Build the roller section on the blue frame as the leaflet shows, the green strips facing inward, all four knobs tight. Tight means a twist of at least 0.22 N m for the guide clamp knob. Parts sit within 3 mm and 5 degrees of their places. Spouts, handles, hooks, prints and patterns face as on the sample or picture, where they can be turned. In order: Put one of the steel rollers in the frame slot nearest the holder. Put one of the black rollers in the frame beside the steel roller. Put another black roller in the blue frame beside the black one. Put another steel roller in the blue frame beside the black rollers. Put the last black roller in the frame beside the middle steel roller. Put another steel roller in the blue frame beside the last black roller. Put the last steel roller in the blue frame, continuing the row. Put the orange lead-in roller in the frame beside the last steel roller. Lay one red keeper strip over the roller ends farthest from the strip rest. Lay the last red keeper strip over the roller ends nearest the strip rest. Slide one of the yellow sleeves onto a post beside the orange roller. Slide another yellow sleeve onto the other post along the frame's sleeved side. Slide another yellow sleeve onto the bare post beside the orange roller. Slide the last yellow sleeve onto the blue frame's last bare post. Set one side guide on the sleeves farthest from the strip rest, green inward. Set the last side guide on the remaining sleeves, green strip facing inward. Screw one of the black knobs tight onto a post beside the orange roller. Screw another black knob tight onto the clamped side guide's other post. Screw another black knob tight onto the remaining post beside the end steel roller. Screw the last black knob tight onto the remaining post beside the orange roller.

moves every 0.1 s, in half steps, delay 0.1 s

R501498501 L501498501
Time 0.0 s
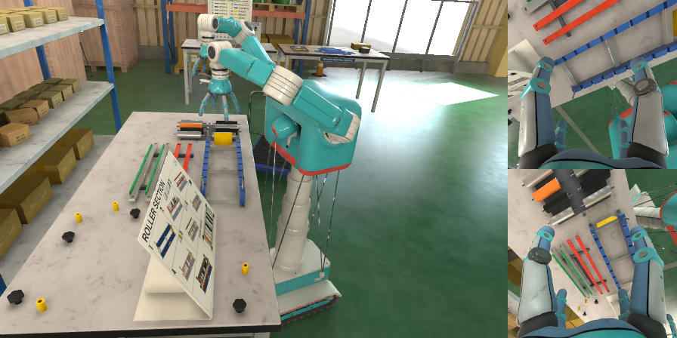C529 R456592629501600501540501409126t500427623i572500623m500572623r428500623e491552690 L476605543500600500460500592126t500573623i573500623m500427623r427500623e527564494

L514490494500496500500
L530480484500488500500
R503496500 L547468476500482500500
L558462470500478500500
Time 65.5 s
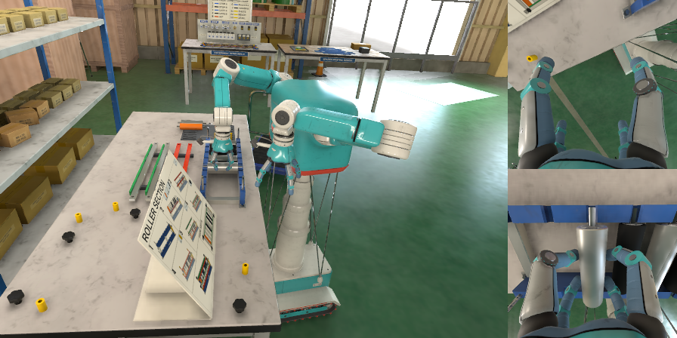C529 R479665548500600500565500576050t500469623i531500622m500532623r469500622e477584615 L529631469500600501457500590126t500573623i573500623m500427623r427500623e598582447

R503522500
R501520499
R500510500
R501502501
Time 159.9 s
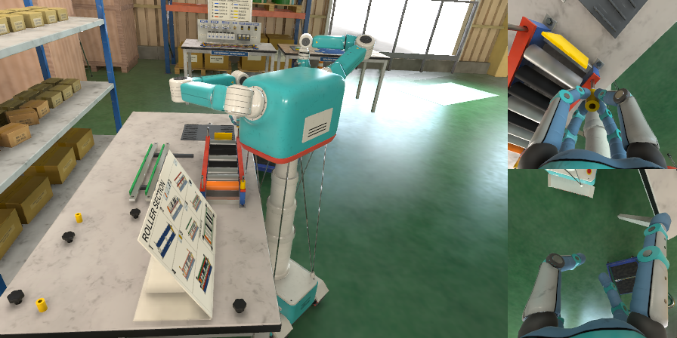C529 R573612698500600500477500597032t500477623i592500612m500523623r406500611e643559681 L491648626500600500502500600012t500513623i513500624m500487623r487500624e434597583

L504504496i482503490r518503490
L503504497i482503490r518503490
L501504499i482503490m500515491r518503490
L500506500i482503490r518503490
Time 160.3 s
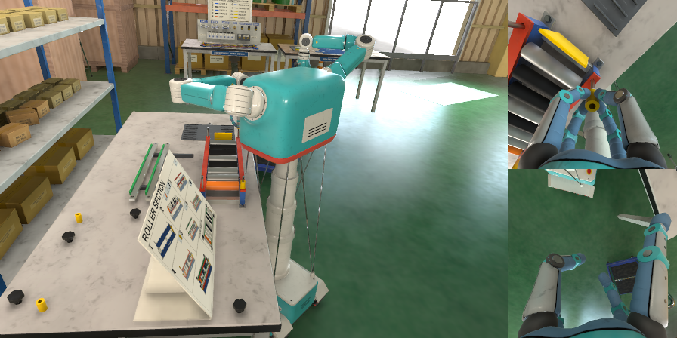C529 R573612698500600500477500597032t500477623i592500612m500523623r406500611e643559681 L492650626500600500502500600012t500513623i513500624m500487623r487500624e434598583

L499504501i482503489r518503490
Li482503490r518503490
Li482503490r518503490
L501498499i482503490r518503490
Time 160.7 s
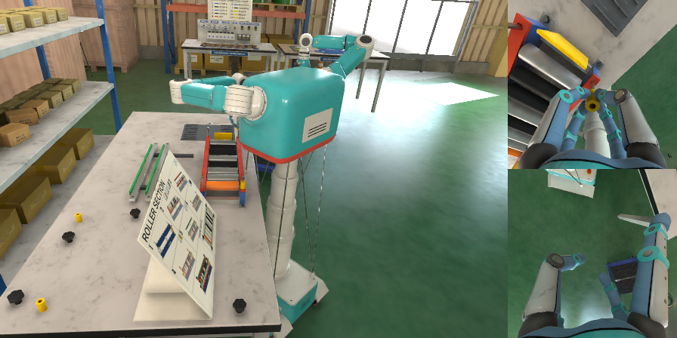C529 R573612698500600500477500597032t500477623i592500612m500523623r406500611e643559681 L492651626500600500502500600012t500513623i513500623m500487623r487500624e434599583

Li482503490r518503490
L501512499i482503490r518503490
L501534499i482503490r518503490
L501548499i482503490m500514492r518503490
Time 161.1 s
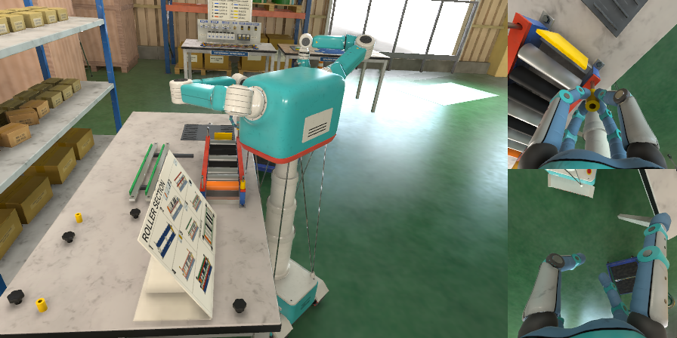C529 R573612698500600500477500597032t500477623i592500612m500523623r406500611e643559681 L492652626500600500502500600012t500513623i513500623m500487623r487500624e434599583

L500548500i482503490r518503490
L500534500i482503490r518503490
L500516500t500488493i482503490r518503490
Li482503490r518504490
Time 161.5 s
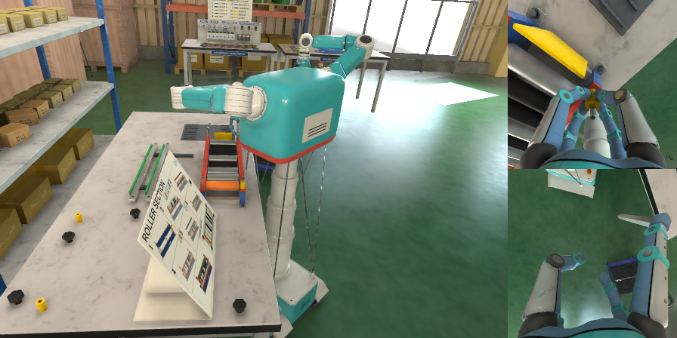C529 R573612698500600500477500597032t500477623i592500612m500523623r406500611e643559681 L492662626500600500502500600012t500513623i513500623m500487623r487500624e435605582

Li482503490r518504490
Lt500489494i482503490r518504490
Lt500494497i491502495m500508496r509502495
Lt500501500i499500500m500501500r501500500
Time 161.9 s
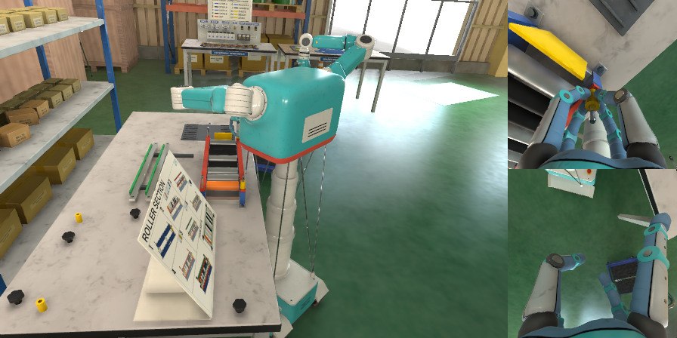C529 R573612698500600500477500597032t500477623i592500612m500523623r406500611e643559681 L492662626500600500502500600012t500513623i513500623m500487623r487500624e435605582

Lt500502500i501500500m500499500r499500500
Lt500502500i503500500m500497500r498500500
Lt500503499i504500499m500496499r497500499
Lt500507500i509500499m500492500r491500499
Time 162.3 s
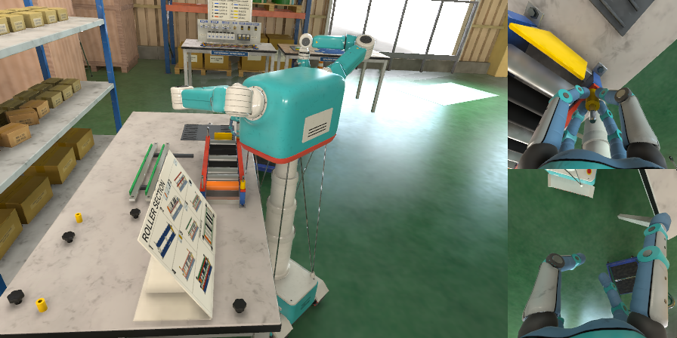C529 R573612698500600500477500597032t500477623i592500612m500523623r406500611e643559681 L492662626500600500502500600016t500515623i515500624m500485623r485500624e435605582

Lt500509500i510500500m500491500r489500499
Li508500500r492500500
Li504500500
hold
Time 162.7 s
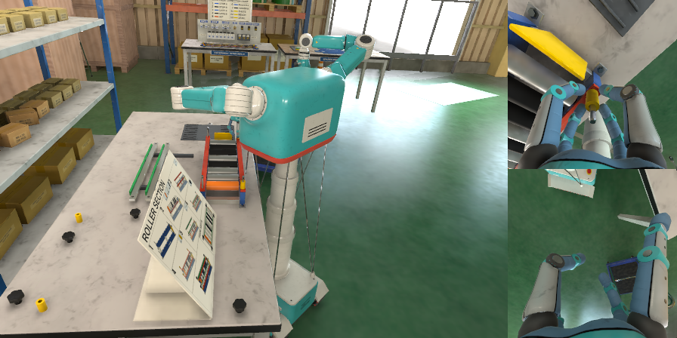C529 R573612698500600500477500597032t500477623i592500612m500523623r406500611e643559681 L491662626500600500502500600033t500523623i523500623m500477623r476500623e435605582

hold
hold
L501468499
L500436497
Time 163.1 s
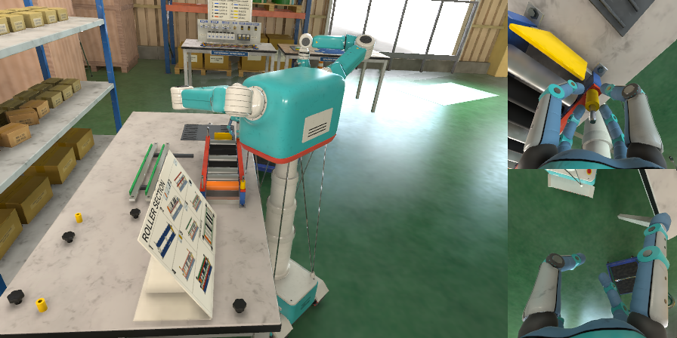C529 R573612698500600500477500597032t500477623i592500612m500523623r406500611e643559681 L491662626500600500502500600036t500524623i525500623m500475623r475500623e435605582

L491412492
L480406480
L457428461
L433462442499498501500
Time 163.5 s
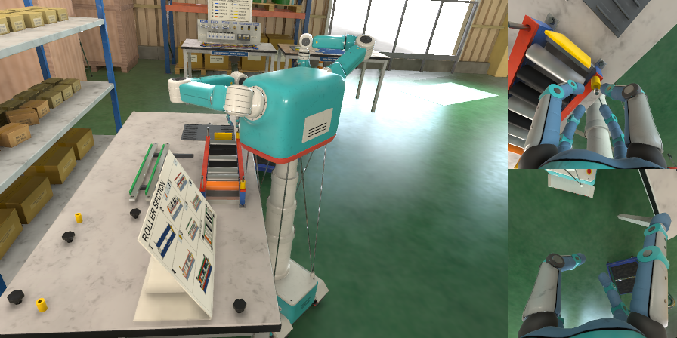C529 R573612698500600500477500597032t500477623i592500612m500523623r406500611e643559681 L489646624500600500502500600036t500524623i525500623m500475623r475500623e432596581

L418490430
L415502427500498500500
L415508427500496500500
L418508427
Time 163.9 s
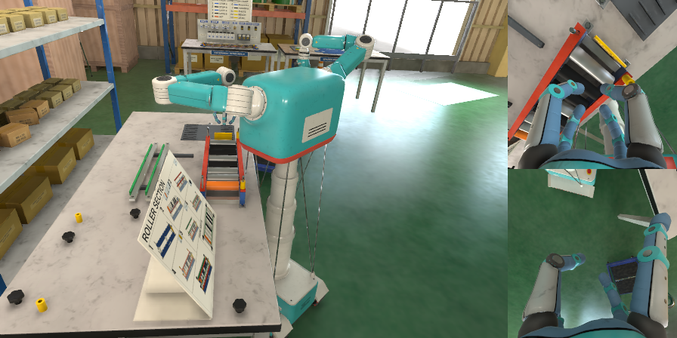C529 R573612698500600500477500597032t500477623i592500612m500523623r406500611e643559681 L473642610500600500500500600036t500525623i525500623m500475623r475500623e421593562

L418508427500498500500
L418508424500498500500
L420508421500498500500
L423508418500496500500
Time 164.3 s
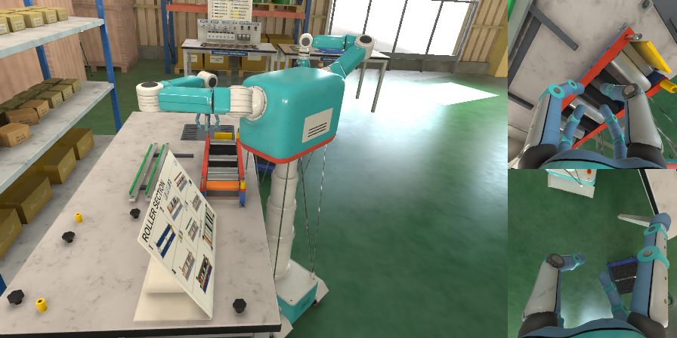C529 R573612698500600500477500597032t500477623i592500612m500523623r406500611e643559681 L456644595500600500498500600036t500525623i525500623m500475623r475500623e415592535

L425508417
L426508416e529462382
L430508414499498501500e536456390
L433508411499496501500e545452401
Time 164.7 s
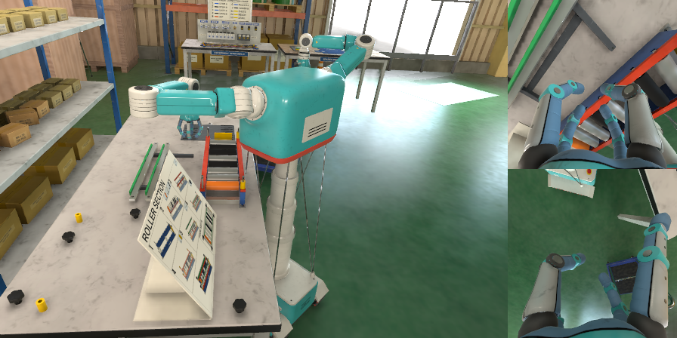C529 R573612698500600500477500597032t500477623i592500612m500523623r406500611e643559681 L439647577501600500496500600036t500525623i525500623m500475623r475500623e419586508

L436508408500496500500
L437506407
L440506407500498500500
L443508404
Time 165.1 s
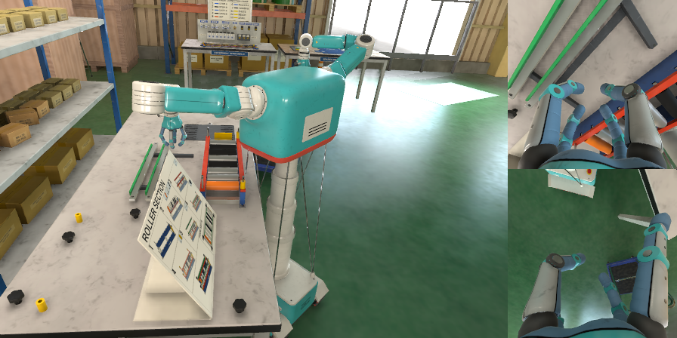C529 R573612698500600500477500597032t500477623i592500612m500523623r406500611e643559681 L426649558500600500494500600036t500525623i525500623m500475623r475500623e430576488

L443508404499498501500
L443508404500496503500
L446508404
L446508404500498500500
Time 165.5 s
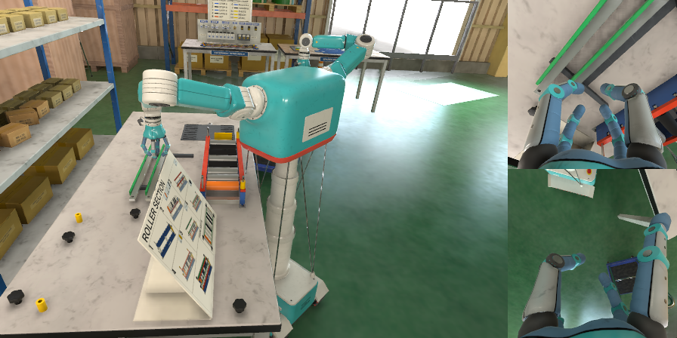C529 R573612698500600500477500597032t500477623i592500612m500523623r406500611e643559681 L413651537500600500492500600036t500525623i525500623m500475623r475500623e441566478

L444508403
L444508403500498500500
L444508406500496500500
L444508406
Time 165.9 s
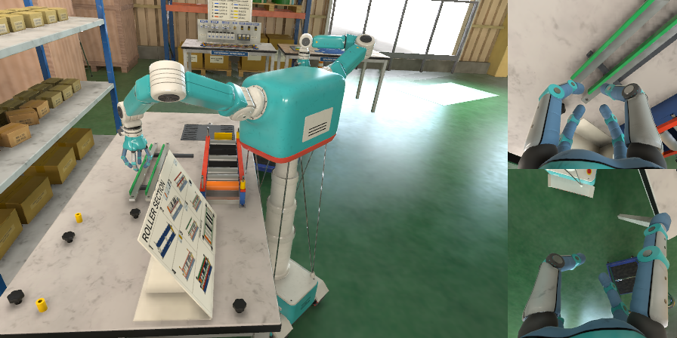C529 R573612698500600500477500597032t500477623i592500612m500523623r406500611e643559681 L401653516500600500490500599036t500525623i525500623m500475623r475500623e447561476

L446508404
L446508404500498500500
L444508406
L444510406499498501500
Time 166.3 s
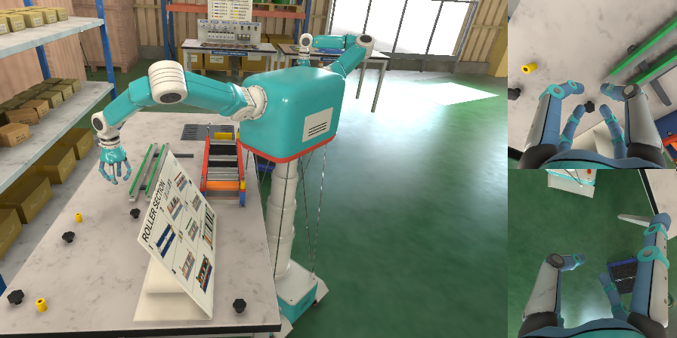C529 R573612698500600500477500597032t500477623i592500612m500523623r406500611e643559681 L389655496500600501488499599036t500525623i525500623m500475623r475500623e446562476

L447510408499498501500
L450506414
L460504429500498500500
L471502449
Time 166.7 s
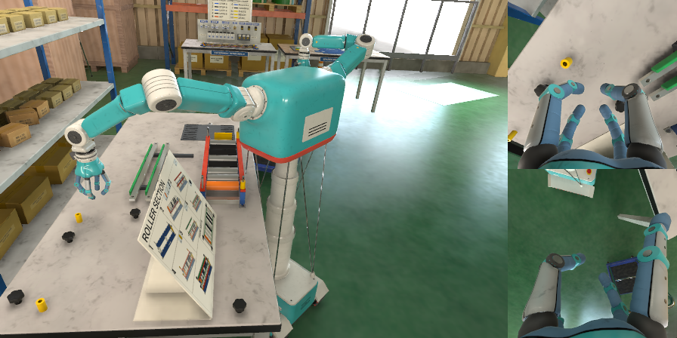C529 R573612698500600500477500597032t500477623i592500612m500523623r406500611e643558681 L378657476500600501486499599036t500525623i525500623m500475623r475500623e441569477

L484500473
hold
hold
hold
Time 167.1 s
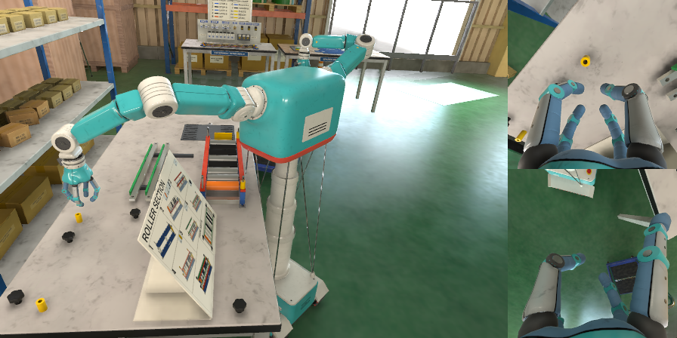C529 R573612698500600500477500597032t500477623i592500612m500523623r406500611e643558681 L374658469500600501486499599036t500525623i525500623m500475623r475500623e438573478

hold
B500500494
B500500484
B499500471
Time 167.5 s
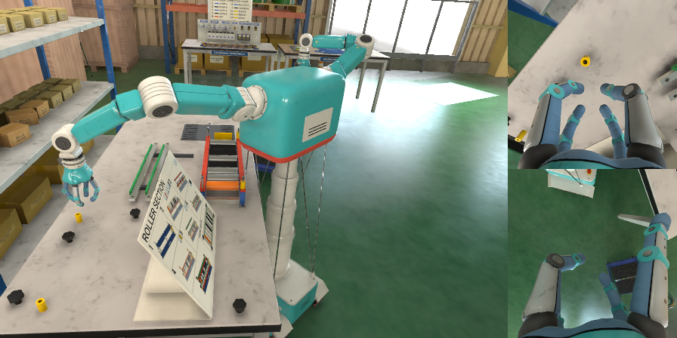C529 R573612698500600500477500597032t500477623i592500612m500523623r406500611e643559680 L374658470500600500486500599036t500525623i525500623m500475623r475500623e438573478

L500498500 B498499459
R503498500 L499498501 B498499449
R501498501 L499498504 B499498440
B498497432
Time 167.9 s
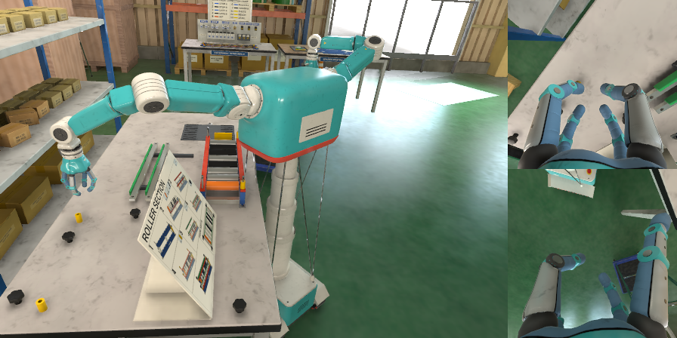C529 R585612694500600501487499599032t500477623i592500612m500523623r406500611e653558669 L364658487500600501496499600036t500525623i525500623m500475623r475500623e429573489

R501498499 B498497426
L500498500 B498495421
L500498503 B498494418
B497493415
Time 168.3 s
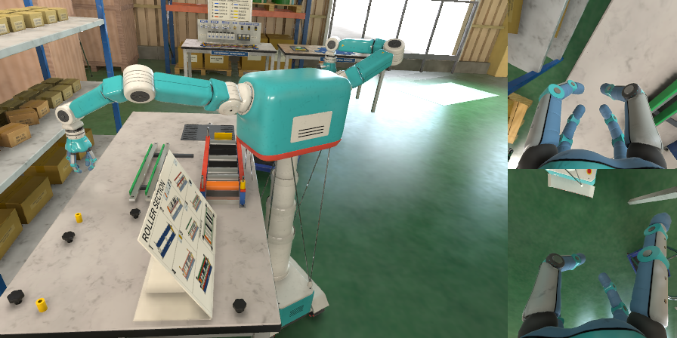C529 R608612683500600501507499600032t500477623i592500612m500523623r406500611e669558645 L350658525500600500516499599036t500525623i525500623m500475623r475500623e414573514

B497492415
B497490421
B496488427
R501498501 B495487433
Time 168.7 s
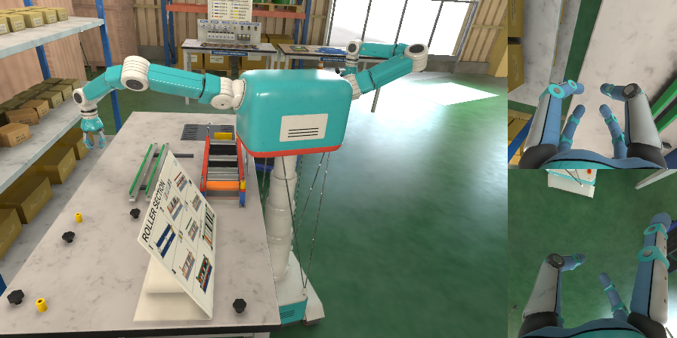C529 R628612668500600500527499596032t500477623i592500612m500523623r406500611e682558615 L343658566500600500536499593036t500525623i525500623m500475623r475500623e402573546

L500498497 B495486440
B495484449
B496483459
L500498497 B496482468
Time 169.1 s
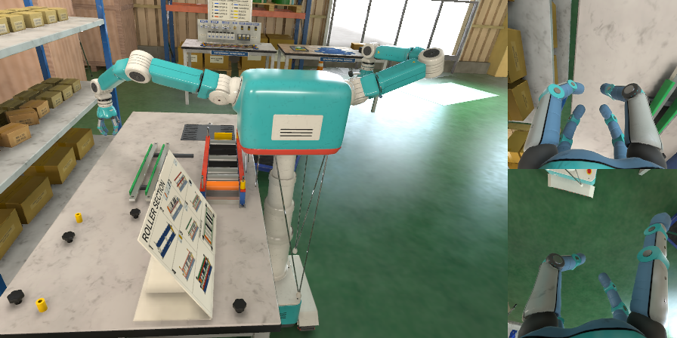C529 R643612652500600500544499590032t500477623i592500612m500523623r406500611e686558592 L344658603500600500552500586036t500525623i525500623m500475623r475500623e399573570

R499498501 B497481480
hold
L500498497
hold
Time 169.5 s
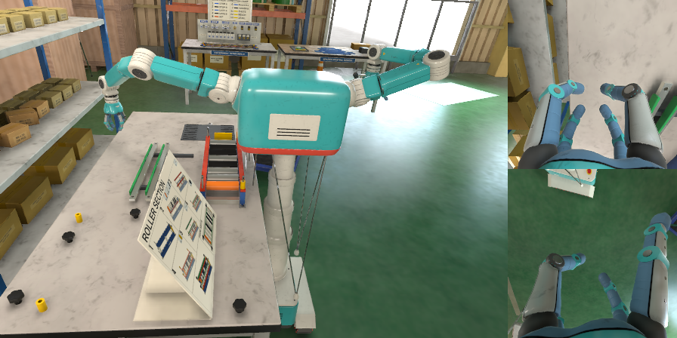C529 R648612645500600500550500586032t500477623i592500612m500523623r406500611e686558583 L346658617500600500558500582036t500525623i525500623m500475623r475500623e399573578

L500498497
R499498501
hold
hold
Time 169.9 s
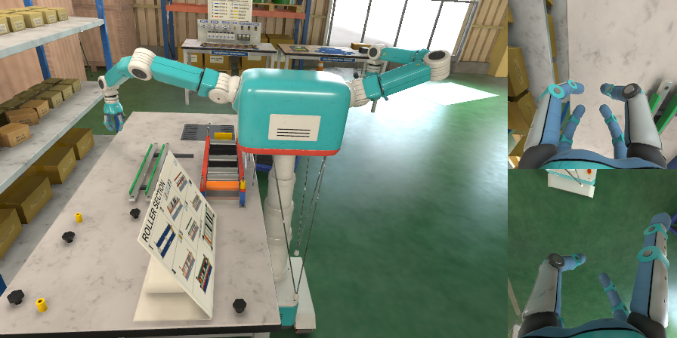C529 R648612644500600500550500586032t500477623i592500612m500523623r406500611e686558583 L346658616500600500558500581036t500525623i525500623m500475623r475500623e399573578

hold
hold
hold
B498500500
